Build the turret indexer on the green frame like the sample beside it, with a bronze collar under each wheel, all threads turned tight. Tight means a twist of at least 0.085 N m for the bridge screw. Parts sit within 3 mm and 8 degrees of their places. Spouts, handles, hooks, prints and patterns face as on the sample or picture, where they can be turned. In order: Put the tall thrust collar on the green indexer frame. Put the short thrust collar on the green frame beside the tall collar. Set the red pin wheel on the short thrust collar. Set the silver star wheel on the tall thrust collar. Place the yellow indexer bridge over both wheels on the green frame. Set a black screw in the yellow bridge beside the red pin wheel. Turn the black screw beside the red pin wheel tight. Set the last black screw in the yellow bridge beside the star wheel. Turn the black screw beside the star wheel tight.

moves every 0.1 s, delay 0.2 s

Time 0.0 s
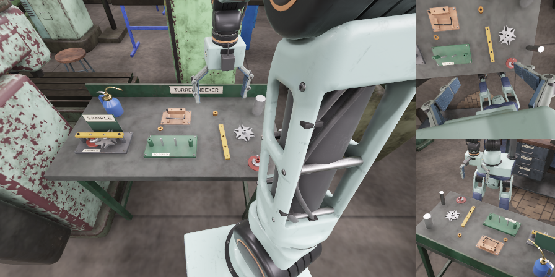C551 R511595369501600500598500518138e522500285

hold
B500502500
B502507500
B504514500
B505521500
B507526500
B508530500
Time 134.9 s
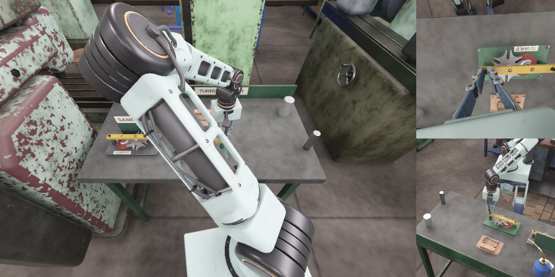C551 R516646370501600500408501460016e478527308

R500501500500448500500
R500500500500448500500
R500500500500448500500
R500500501500448500500
R500500501500449500500
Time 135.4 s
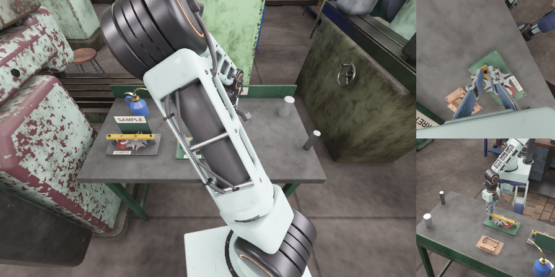C551 R516646370501600500482500402017e489519309

R500499500500452500500
R500499500500469500500
R500500500500489500500
hold
hold
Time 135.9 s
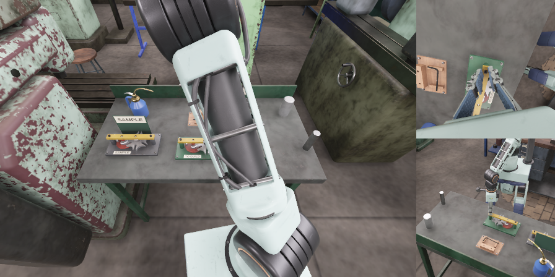C551 R516646371500600500547500412017e497516309

R500500500500501500483
R500500500
hold
hold
hold
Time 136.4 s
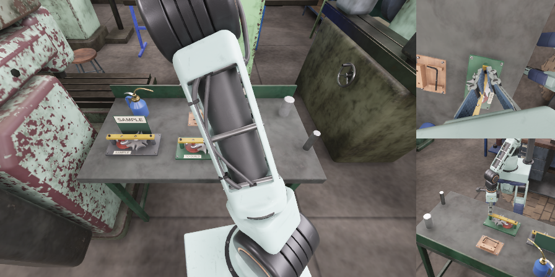C551 R516646370500600500546500411009e497516309

hold
hold
hold
R500500500500507500500e495502499
R500500500500516500500
R500500500500523500500
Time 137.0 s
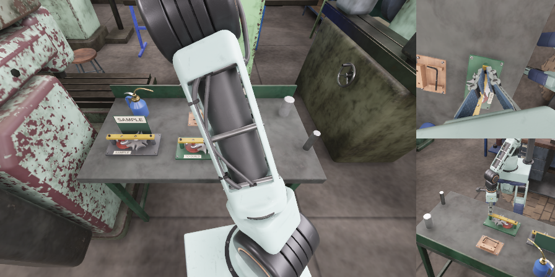C551 R516646370500600500545500411009e496516309

R500500500500527500500
R500500500500528500500
R500500500500529500500
R500500500500528500500
R500500500500528500500e487507499
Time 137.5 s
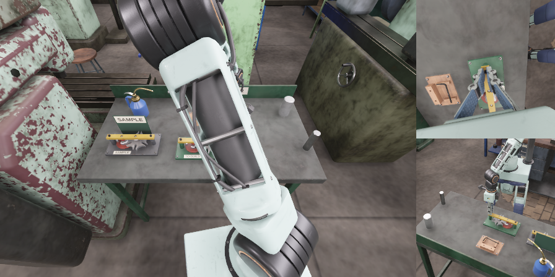C551 R516646370501600500500500400009e490518309

R500500500500529500500
R500500500500529500500
R500500500500529500500
R500500500500529500500
R500500500500528500500e487509500
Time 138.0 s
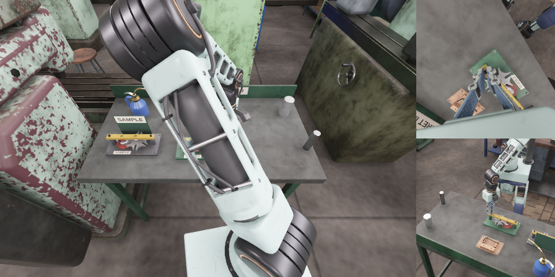C551 R516646370501600500448500414009e484522308

R500500500500528501500
R500500500500528500500
R500500500500529500500
R500500500500529500500
R500500500500528500500
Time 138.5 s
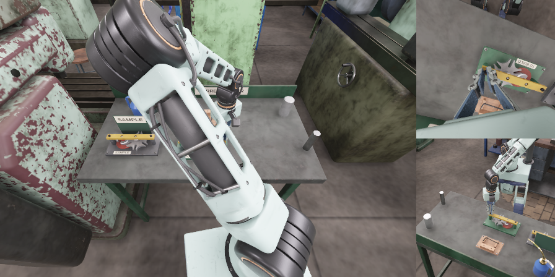C551 R516646370501600500409500458009e478527308

R500500500500529500500e488511500
R500500500500526500500
R500500500500516500500
R500500500500506500500
hold
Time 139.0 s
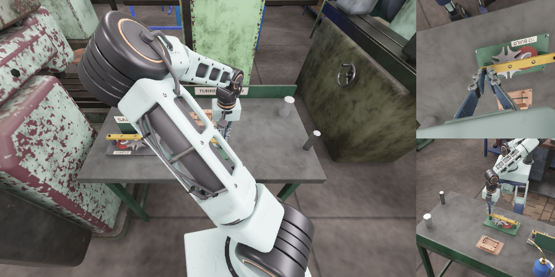C551 R517646370501600500400501502009e473532308

hold
R500500500500492500510
R500500500500482500508
R500500500500467500500
R500500500500454500500
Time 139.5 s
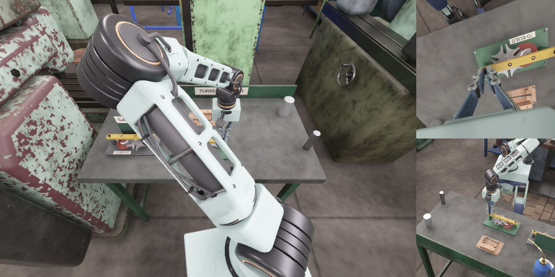C551 R516646370501600500400501497014e474530308

R501500500500449500500e518485500
R501500500500448500500
R500500500500448500500
R500500499500447500500
R500500499501448500500
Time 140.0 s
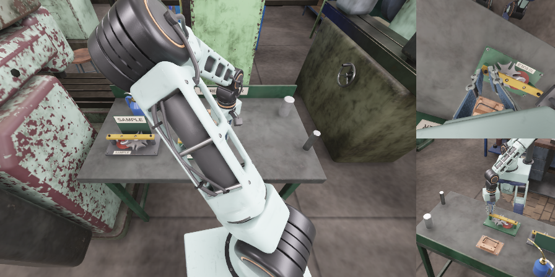C551 R517646370501600500438500422017e484522309

R500500500501449500500e519489500
R500499501500449500500
R500499501500452500500
R500499501500469500500
R500500500500489500500
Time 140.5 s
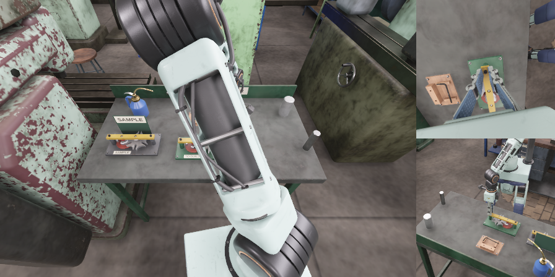C551 R516646370500600501530500404017e495516309

hold
hold
R500500499500501500483
hold
R500500500500500500500
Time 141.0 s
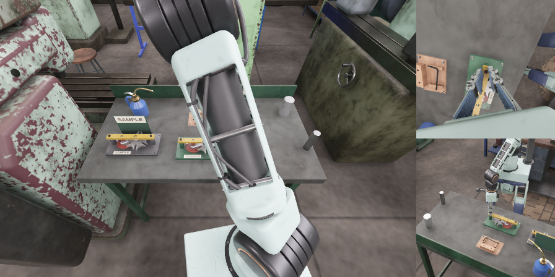C551 R516646370500600501546501411017e496516309

hold
hold
hold
hold
hold
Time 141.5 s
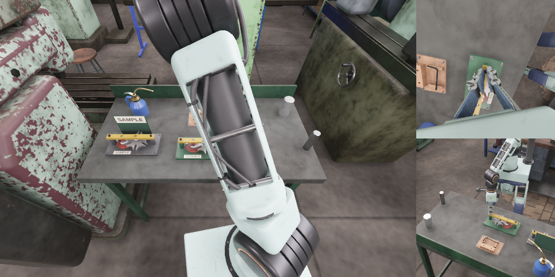C551 R516646370500600501546501411009e496516309

R500500500500508500500
R500500500500516500500
R500500500500523500500
R500500500500527500500
R500500500500528500500
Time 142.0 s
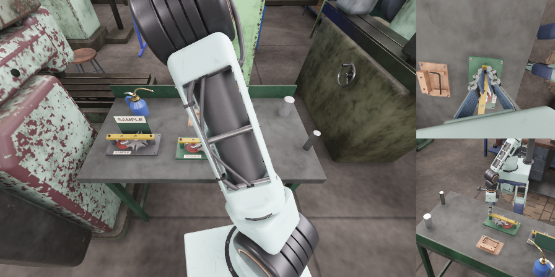C551 R516646370500600501526501404009e494517309

R500500500500528500500e487507500
R500500500500529501500
R501500500500529501500
R500500500500528500500
R500500500500528500500
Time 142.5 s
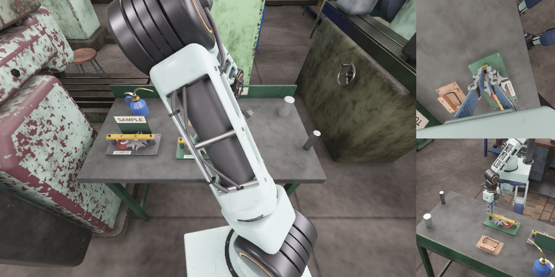C551 R516646370500600501473501404009e488520309

R500500500500529500500e485510500
R500500500500529500500
R500500500499529500500
R500500500499529500500
R500500500500528500500
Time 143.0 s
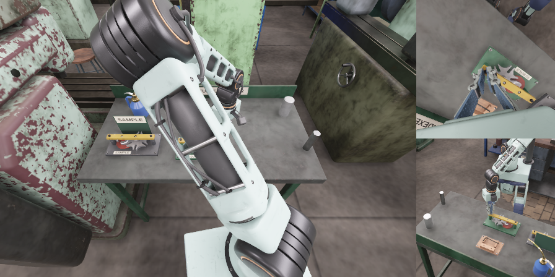C551 R516646370501600500424501436009e481524308

R500500500500528500500
R500500500500529500500
R500500500499528500500
R500500500499521500500
R500500500500495500500
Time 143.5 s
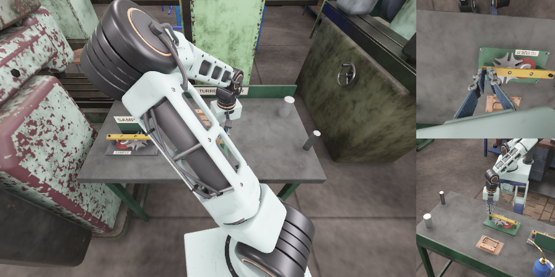C551 R516646370501600500403501478009e476529308

hold
hold
R500500500501499500500
hold
R500500500501502500500
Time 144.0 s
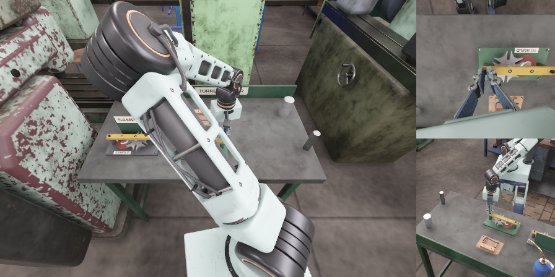C551 R516646370501600500404501474008e476528308

R500500500500511500500
R500500500500519500500
R500500500500514500500
hold
hold
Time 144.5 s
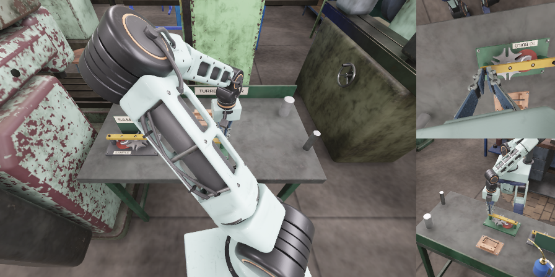C551 R516646370501600500400501491008e475530308

R500500500500500500512
hold
hold
hold
R500498500
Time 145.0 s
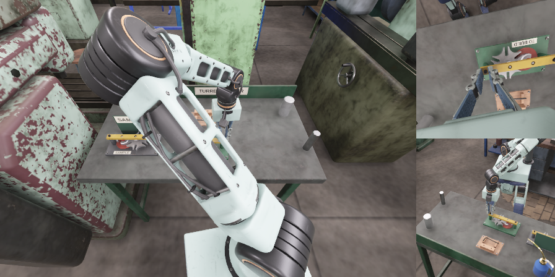C551 R516646370501600500400501492020e475530308

R500491500
R500481498
R501468494e501487481
R501458488500500500540
R502455482500500500540
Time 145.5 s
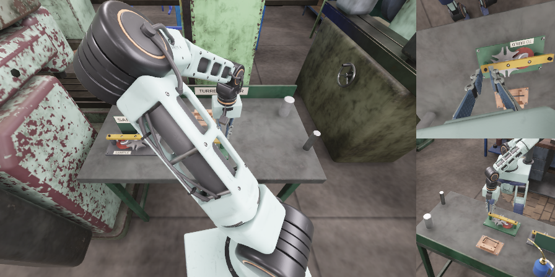C551 R517638369501600500400501492020e475526303

R502459480500500501540
R502470483500500501540
R502481488499500500530
R501491494
hold
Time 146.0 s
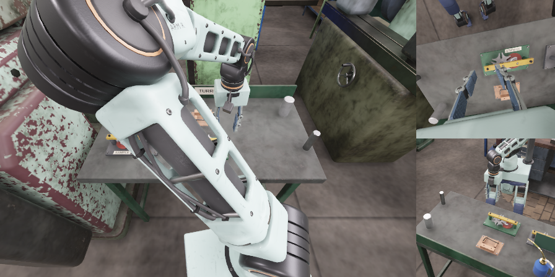C551 R518619361500600501400500492068e479516288

hold
hold
hold
hold
hold
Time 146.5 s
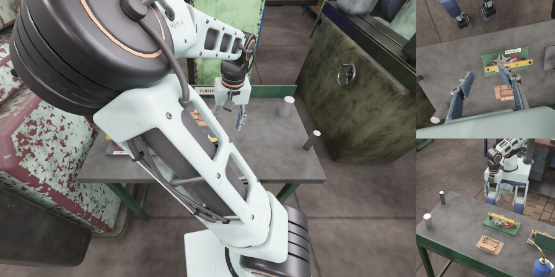C551 R518618360500600500400500492070e479516288

hold
hold
hold
hold
hold
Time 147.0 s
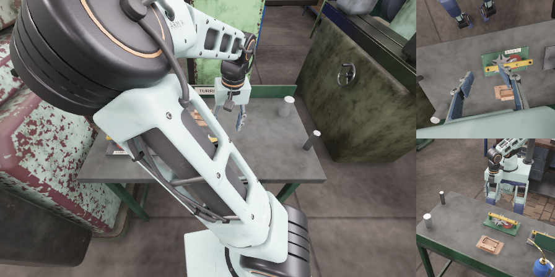C551 R518618360500600500400500492070e479516288

done
